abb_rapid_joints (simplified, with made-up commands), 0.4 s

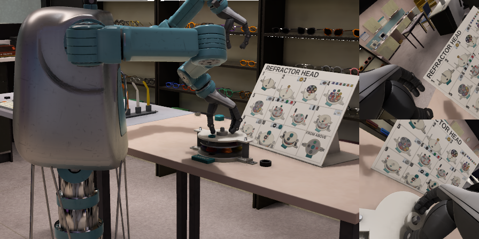R joints 96 -1 -110 96 49 -74 106, 456 87 946, 0 4 -100, 100 8 1, 46, tips 15 16 124, 24 77 126, 7 77 125. L joints 79 47 -34 97 52 -106 35, 550 347 1194, 0 0 -100, -98 -18 0, 36, tips 15 -21 125, 24 -72 125, 6 -72 125. Torso joints 343. Base. Camera 123 -1590 1340, 11 97 -21, 99 -12 0
T_ROB_R: MoveAbsJ [96.2,-1.3,-109.9,95.8,49.2,-74.3,105.6], v10, fine, tool0;
T_ROB_R: g_MoveTo 45.6;
T_ROB_R: Set_thumb [15.4,16.3,124.2];
T_ROB_R: Set_index [23.5,76.7,125.6];
T_ROB_R: Set_middle [6.8,77.0,125.3];
T_ROB_L: MoveAbsJ [78.5,47.5,-34.0,96.6,52.1,-105.5,34.9], v10, fine, tool0;
T_ROB_L: g_MoveTo 36.3;
T_ROB_L: Set_thumb [15.2,-21.2,124.5];
T_ROB_L: Set_index [24.2,-72.4,125.1];
T_ROB_L: Set_middle [6.1,-72.5,125.3];
Set_torso [343.0];
Set_base [0.0,0.0,0.0];

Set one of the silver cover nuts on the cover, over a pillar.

T_ROB_R: MoveAbsJ [100.8,6.1,-106.7,103.0,52.2,-73.6,99.3], v150, fine, tool0;
T_ROB_R: Set_thumb [15.6,15.8,124.2];
T_ROB_R: Set_index [23.8,77.3,125.6];
T_ROB_R: Set_middle [6.8,77.1,125.2];
T_ROB_L: MoveAbsJ [68.6,52.4,-32.6,95.1,50.3,-95.6,32.9], v200, fine, tool0;
T_ROB_L: g_MoveTo 34.5;
T_ROB_L: Set_thumb [15.2,-22.2,124.5];
T_ROB_L: Set_index [24.2,-71.5,125.1];
T_ROB_L: Set_middle [6.0,-71.7,125.3];
